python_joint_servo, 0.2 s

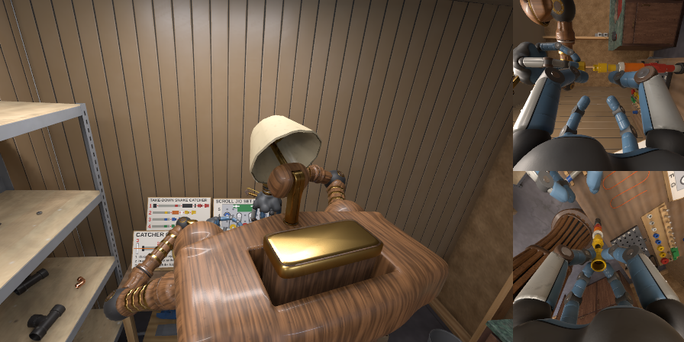R joints 38 96 -62 138 114 -104 -162, 400 -88 456, 2 1 -100, -6 -100 -1, 22, tips 0 -20 178, 21 0 178, 0 22 178, -21 0 179. L joints 59 52 -85 111 141 -77 -27, 469 23 382, -51 -86 0, -61 37 -70, 58, tips 0 38 179, 39 0 179, 0 -39 179, -39 0 179. Torso joints 432. Base. Camera -453 298 1127, 86 -33 -39, -33 -94 5
right.servo_j([0.656, 1.670, -1.079, 2.407, 1.986, -1.814, -2.826])
right.gripper.move(0.022)
right.move_thumb(0.000, -0.020, 0.178)
right.move_index(0.021, 0.000, 0.178)
right.move_middle(0.000, 0.022, 0.178)
right.move_ring(-0.021, 0.000, 0.179)
left.servo_j([1.031, 0.912, -1.476, 1.937, 2.458, -1.336, -0.477])
left.gripper.move(0.058)
left.move_thumb(0.000, 0.038, 0.179)
left.move_index(0.039, 0.000, 0.179)
left.move_middle(0.000, -0.039, 0.179)
left.move_ring(-0.039, 0.000, 0.179)
torso.move(0.432)
base.move(0.000, 0.000, 0.000)

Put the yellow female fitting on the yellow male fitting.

right.servo_j([0.667, 1.645, -1.089, 2.428, 1.988, -1.823, -2.869])
right.gripper.move(0.008)
right.move_thumb(0.000, -0.007, 0.172)
right.move_index(0.002, 0.000, 0.168)
right.move_middle(-0.001, 0.002, 0.168)
right.move_ring(-0.001, 0.000, 0.167)
left.servo_j([1.021, 0.871, -1.529, 1.972, 2.401, -1.275, -0.482])
left.move_index(0.038, 0.000, 0.179)
left.move_middle(0.000, -0.038, 0.179)
left.move_ring(-0.038, 0.000, 0.179)
